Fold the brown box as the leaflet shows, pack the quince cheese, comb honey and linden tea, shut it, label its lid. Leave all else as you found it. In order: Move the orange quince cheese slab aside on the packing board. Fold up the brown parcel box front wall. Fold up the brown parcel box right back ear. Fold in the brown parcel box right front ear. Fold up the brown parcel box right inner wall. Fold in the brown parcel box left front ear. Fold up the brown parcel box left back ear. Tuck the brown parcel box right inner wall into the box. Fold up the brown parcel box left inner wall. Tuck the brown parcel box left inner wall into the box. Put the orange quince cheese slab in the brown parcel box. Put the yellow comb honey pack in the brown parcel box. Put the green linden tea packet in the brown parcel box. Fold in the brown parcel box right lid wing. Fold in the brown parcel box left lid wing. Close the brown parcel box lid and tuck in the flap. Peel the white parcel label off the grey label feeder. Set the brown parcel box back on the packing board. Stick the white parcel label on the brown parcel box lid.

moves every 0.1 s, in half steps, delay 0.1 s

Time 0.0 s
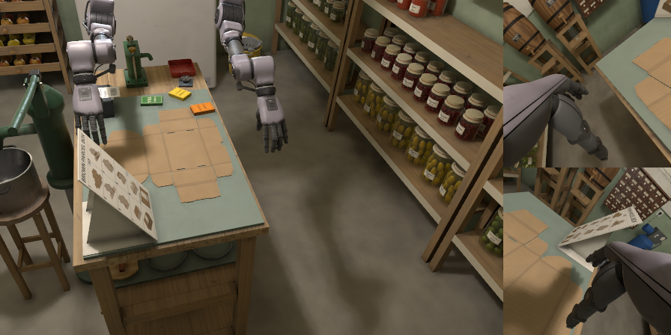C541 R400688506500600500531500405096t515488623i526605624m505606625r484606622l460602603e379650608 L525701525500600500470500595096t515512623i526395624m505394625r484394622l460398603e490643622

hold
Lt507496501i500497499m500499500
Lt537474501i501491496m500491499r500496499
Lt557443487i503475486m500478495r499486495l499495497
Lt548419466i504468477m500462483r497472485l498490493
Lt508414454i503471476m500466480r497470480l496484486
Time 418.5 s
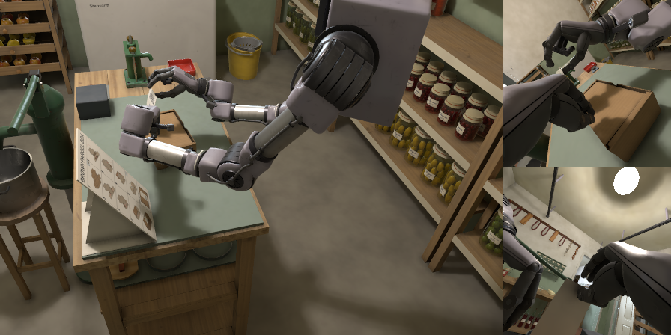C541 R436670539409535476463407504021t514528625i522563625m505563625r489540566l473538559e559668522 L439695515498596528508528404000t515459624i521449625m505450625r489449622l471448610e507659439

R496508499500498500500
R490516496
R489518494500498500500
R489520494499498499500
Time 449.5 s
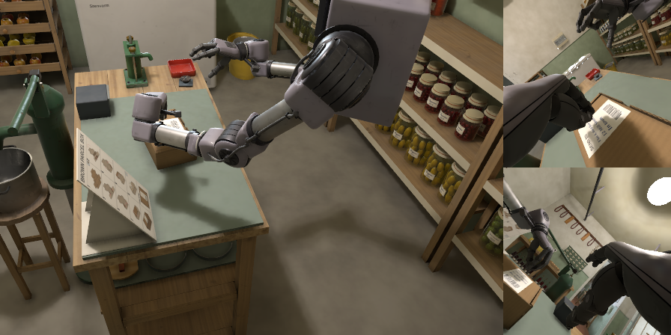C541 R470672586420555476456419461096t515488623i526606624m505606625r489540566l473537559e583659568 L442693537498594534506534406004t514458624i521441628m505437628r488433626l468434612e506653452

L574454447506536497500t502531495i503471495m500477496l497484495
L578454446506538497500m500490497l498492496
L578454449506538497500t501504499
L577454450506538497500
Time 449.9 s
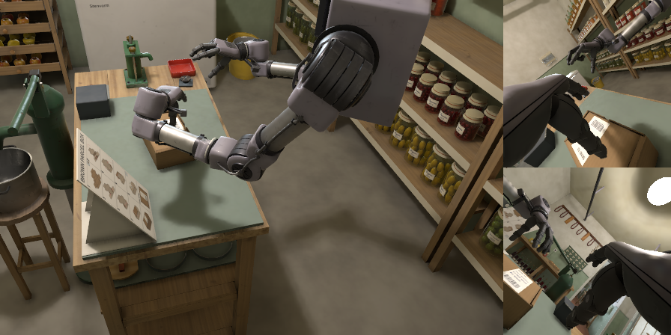C541 R470672586420555475456419461096t515488623i526606624m505606625r489540566l473537559e583659568 L457682527507592537484538409096t515510623i526395625m505395626r484394622l461402605e513659447

L577454450506538497500
L574458453504538496500
L546474469504524496500
L519490487
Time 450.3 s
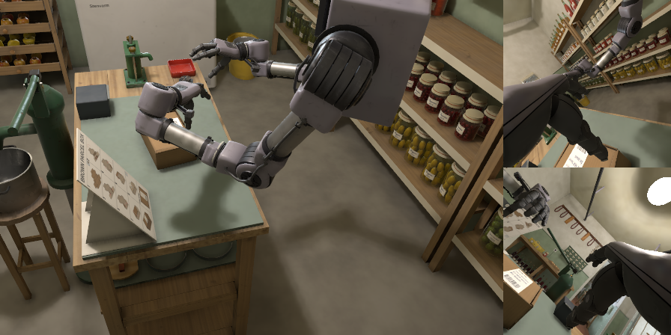C541 R470672586420555475456419461096t515488623i526606624m505606625r489540566l473537559e583659568 L474673517518591538462542417096t515512623i526394624m505394625r484393622l460398603e518662444

hold
L500500500499502499500
hold
hold
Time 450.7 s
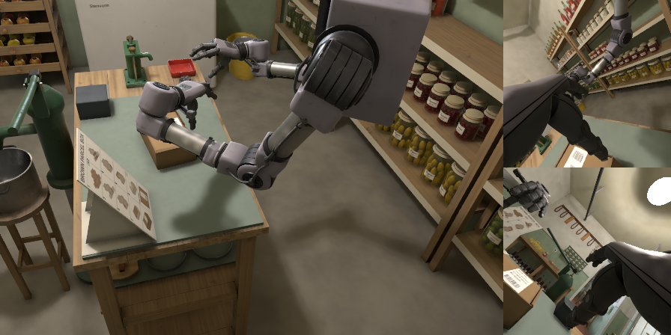C541 R470672586420555476456419461096t515488623i526606624m505606625r489540566l473537559e583659568 L476671515521590538459543420096t515512623i526394624m505394625r484393622l460398603e518662444

hold
hold
hold
hold
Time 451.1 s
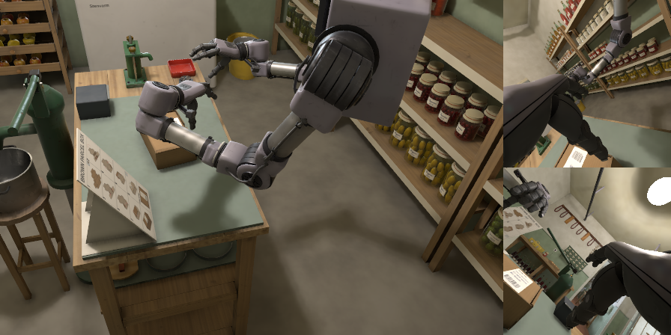C541 R470672586420555476456419461096t515488623i526606624m505606625r489540566l473537559e583659568 L476671515521590537459543420096t515512623i526394624m505394625r484393622l460398603e518662444

hold
hold
hold
hold
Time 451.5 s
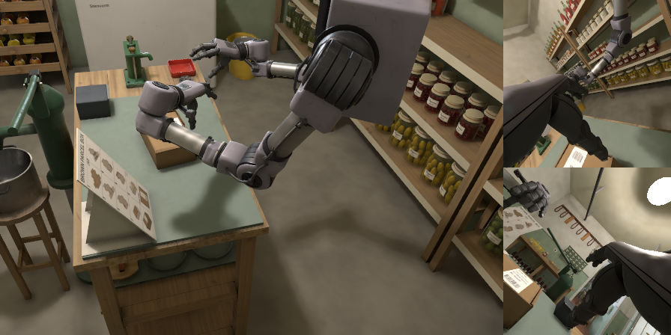C541 R470672586420555476456419461096t515488623i526606624m505606625r489540566l473537559e583659568 L476671515521590537459543420096t515512623i526394624m505394625r484393622l460398603e518662444

hold
hold
hold
hold
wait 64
done
